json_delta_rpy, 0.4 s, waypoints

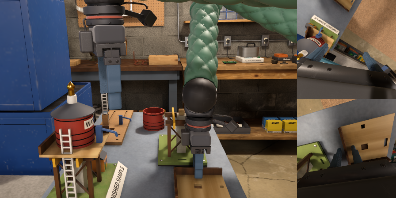R 617 -278 37, 0 1 -100, 33 94 1, 30. L 858 -160 298, 0 0 -100, 0 100 0, 110. Base. Camera 922 327 416, -26 -93 -26, -96 28 -2

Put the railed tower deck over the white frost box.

{"right": {"position": {"x": -0.2, "y": -0.1, "z": 0.2}, "grip": 0.00}, "left": {"position": {"x": -0.2, "y": -0.2, "z": 0.1}}}
